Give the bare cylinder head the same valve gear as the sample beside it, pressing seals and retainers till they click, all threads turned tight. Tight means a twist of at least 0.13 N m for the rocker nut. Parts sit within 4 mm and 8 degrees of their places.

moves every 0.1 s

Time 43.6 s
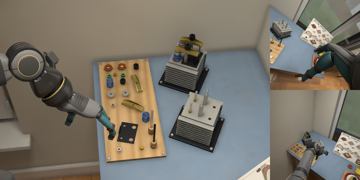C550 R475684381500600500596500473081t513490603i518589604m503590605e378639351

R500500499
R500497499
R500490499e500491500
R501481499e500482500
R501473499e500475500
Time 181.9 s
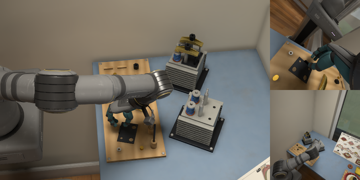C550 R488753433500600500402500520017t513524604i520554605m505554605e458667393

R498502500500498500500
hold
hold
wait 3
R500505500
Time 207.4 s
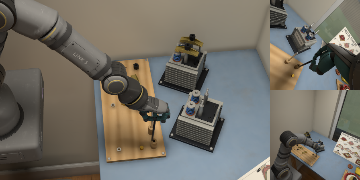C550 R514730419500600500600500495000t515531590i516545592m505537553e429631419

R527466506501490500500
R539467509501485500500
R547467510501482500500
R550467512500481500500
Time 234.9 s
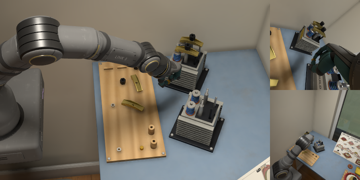C550 R527737458500600500580500560002t514528590i516548592m506537555e451647409

R541477469
R537480473
R531484477
R525487481
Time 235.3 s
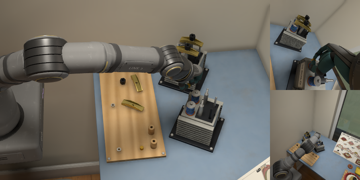C550 R539731449500600500580500560002t514528590i516548592m506537555e454653402

R518492486
R513496491
R507499495
R504499497
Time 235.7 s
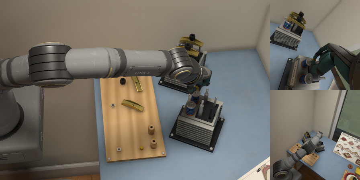C550 R544729445500600500580500560002t514528590i516548592m506537555e456656401

hold
hold
R500500500
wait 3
R500503501
R500507501
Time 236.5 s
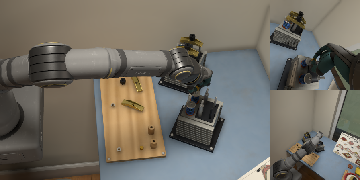C550 R545729445500600500580500560002t514528590i516548592m506537555e456656401

R500509501
R500508500t501503499i500496497m500500499
R500506500
R500505500
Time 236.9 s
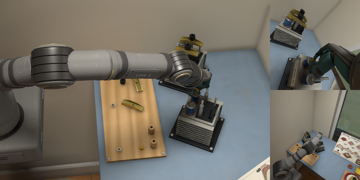C550 R545732445500600500580500560002t515528590i515547591m506537554e457658401

hold
hold
R500500500
hold
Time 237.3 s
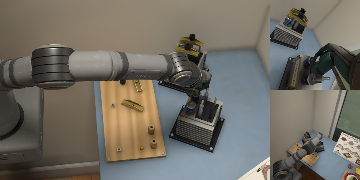C550 R545733445500600500580500560002t515528590i516547591m506537554e457658401

hold
hold
hold
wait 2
Rt500502499i500498499
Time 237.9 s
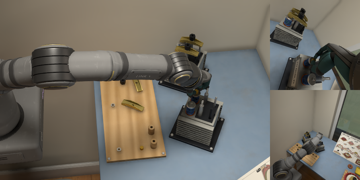C550 R545733445500600500580500560002t515528590i516547591m506537554e457658401

R500500500t500501500i500499500
Rt500499500i500501500
Rt500498500i500502500
Rt500497500i500503500
